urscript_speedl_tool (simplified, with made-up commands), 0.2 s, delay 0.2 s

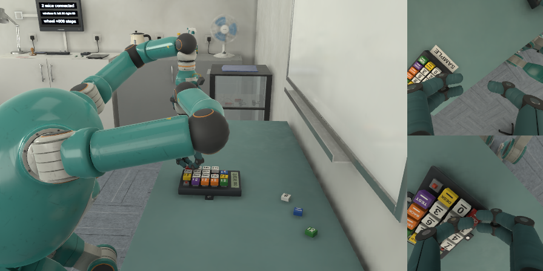R -44 476 998, 2 100 0, -65 1 76, 3, tips 0 -11 127, 12 9 128, -12 9 128. L -58 363 1255, 0 100 0, -74 1 -67, 39, tips 0 29 130, 12 -27 131, -12 -27 131. Base. Camera 512, 0 35 94, 100 0 0

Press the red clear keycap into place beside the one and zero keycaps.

right: speedl(in_tool([-0.003, -0.021, -0.050, 0.00, 0.00, 0.02]), a=5)
right: rq_move(192)
right: set_thumb([0.000, -0.073, 0.013])
right: set_index([0.000, 0.061, 0.007])
right: set_middle([0.000, 0.063, 0.006])
left: speedl(in_tool([0.000, 0.000, 0.000, 0.00, 0.00, 0.00]), a=5)
left: rq_move(177)
left: set_thumb([0.000, 0.000, 0.000])
left: set_index([0.000, 0.000, 0.000])
left: set_middle([0.000, 0.000, 0.000])
set_base([0.000, 0.000, 0.00])
